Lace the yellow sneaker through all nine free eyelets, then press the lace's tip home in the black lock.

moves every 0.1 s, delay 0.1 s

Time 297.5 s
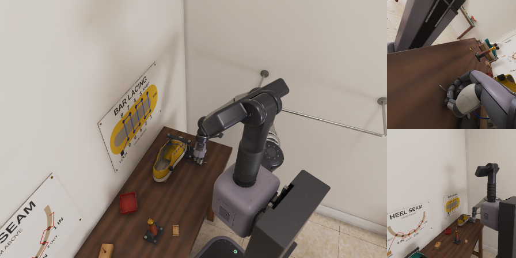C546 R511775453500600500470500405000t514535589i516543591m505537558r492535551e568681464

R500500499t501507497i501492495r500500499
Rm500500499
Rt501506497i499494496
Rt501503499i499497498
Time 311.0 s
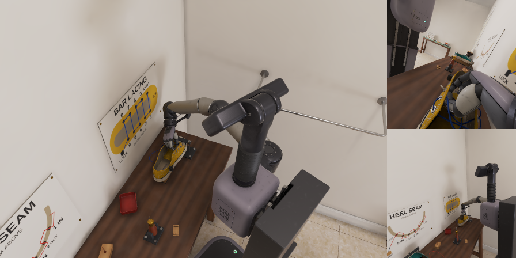C546 R482749452533584456458472414000t514532590i516543592m506537553r492536548e531689457

R500498499504503507500t502509494i502492494m500500502r500500501
Rt501501498i500502498m500499503r500498505
R500499499t500495500i499509500m500499507r500499506
Rt500494500i499510500m500500505r500499505
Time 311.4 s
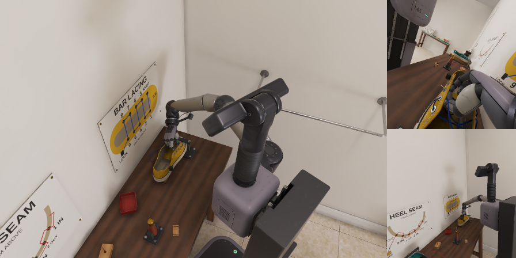C546 R482749452527587458458472414000t515532589i516545590m506536556r492534551e534686458

Rt500493501m500500503r500499504
Rt500495501i499503501m500500502r500499503
Rm499500503
hold
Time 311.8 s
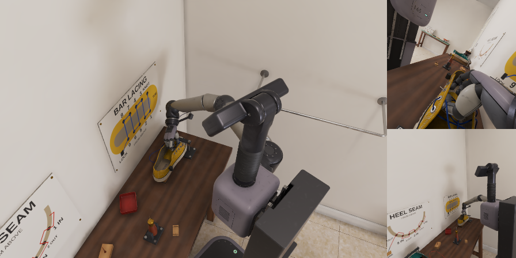C546 R482749452527587458457472414006t514526590i515553592m506536561r492534555e534686458

Ri500499500
Rm500500501
hold
Rt501500500
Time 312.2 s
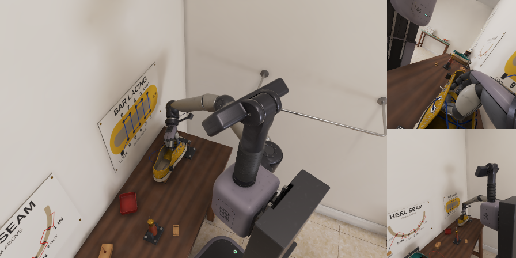C546 R482749452527587458457472414007t514525591i515552592m505536562r492534556e534686458

Rt501501500
hold
hold
Rt500501500
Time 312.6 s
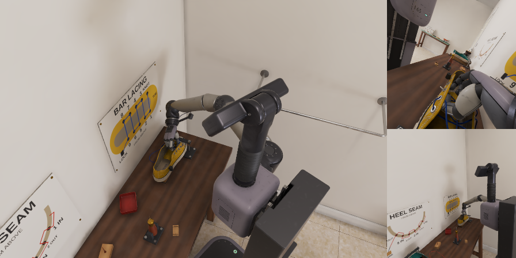C546 R482749452527587458457472414006t515526591i515552592m505536562r492534556e534686458

hold
Rt500501500
Rt500502500
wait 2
R499498500
R498496502
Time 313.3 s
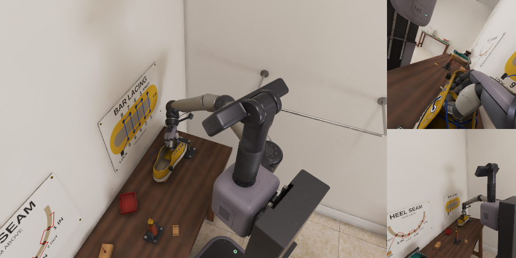C546 R482749452527587458457472414004t514527591i515552592m505536562r492534556e534686458

R497494503
R496493503
R497493502t500499500
R497494501
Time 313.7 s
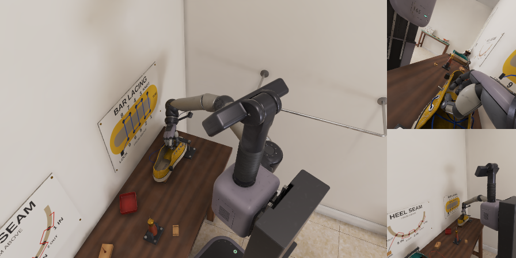C546 R481747454527587458457472414004t514528591i515552592m505536562r492534556e533686458

R498496500
hold
hold
R500499499
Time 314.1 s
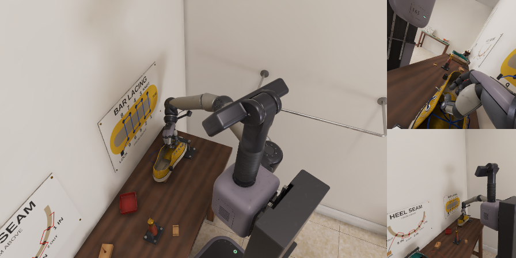C546 R480746454527587458457472414005t514527591i515552592m505536562r492534556e532686457

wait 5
R500496500502499504500
R499493501505499507500
R501492500508498511500
R503492499510498514500
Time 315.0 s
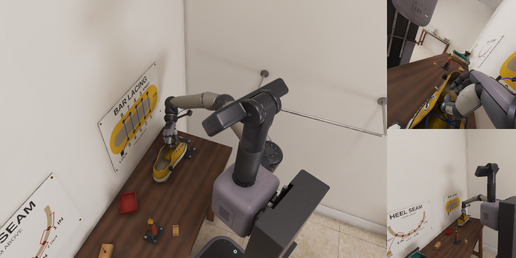C546 R480745455521590463460473412005t514527591i515552592m505536562r492534556e535683458

R507494498512498516500
R510496497512498517500
R509497496510498514500
R507498496507498510500
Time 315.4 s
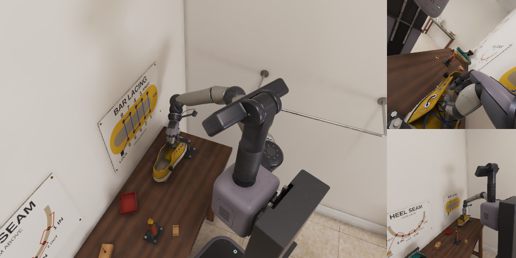C546 R482744455504597476467479408005t514527591i515552592m505536562r492534556e546675461

R503498497504499506500
hold
hold
hold
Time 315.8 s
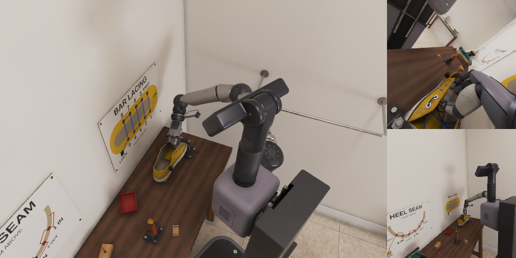C546 R483743455499598479469480407005t514527591i515552592m505536562r492534556e549674461

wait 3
R502500497500504501500
R505502495500508502500
R509503493500513503500
R510505492500515504500
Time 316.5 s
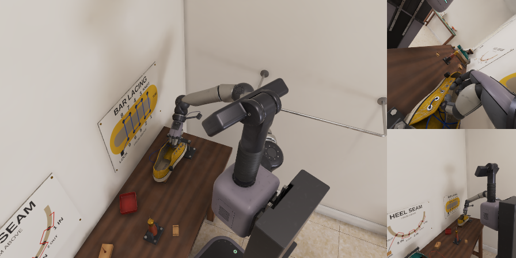C546 R484744453496598479462479410005t514527591i515552592m505536562r492534556e554673462

R507507492500512503500
R503509493500507502500
R499509495500503501500
R498509497
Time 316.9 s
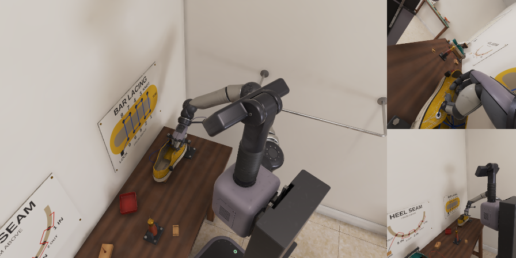C546 R486747451490598480453478414005t514527591i515552592m505536562r492534556e559674463

hold
hold
hold
Rt500504500i500495500
Rt500505500
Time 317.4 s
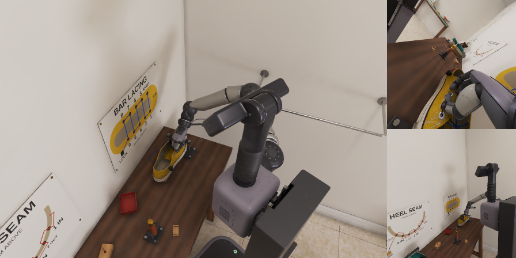C546 R485748451490597480453478415005t514527591i515552592m505536562r492534556e559675463

Ri501495500
Rt500503500i501494500
Rt500503500
Rt500503500i500495499
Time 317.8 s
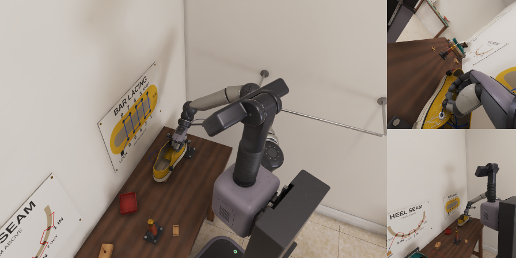C546 R485748451490597480453478415000t514532591i516546592m505536562r492534556e559675463

Rt500504499i501495498
Rt501504497i501495497
Ri501495497m500500499r500500499
Rt501504497i501494496m500500498r500500498
